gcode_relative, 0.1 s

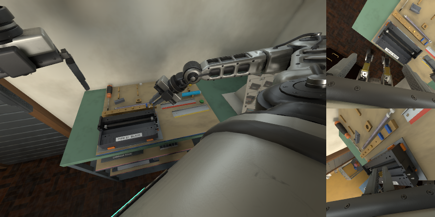R 387 -212 134, 42 55 -73, -61 -42 -67, 11. L 402 38 317, 0 0 -100, 0 -100 0, 110. Base. Head -38 51. Camera 100 -46 498, 50 -38 -78, -61 -79 0

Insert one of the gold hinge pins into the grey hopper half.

T1 G91 G1 X-5.2 Y-1.7 Z0.1 A3.5 B5.5 C-5.0 S0.0
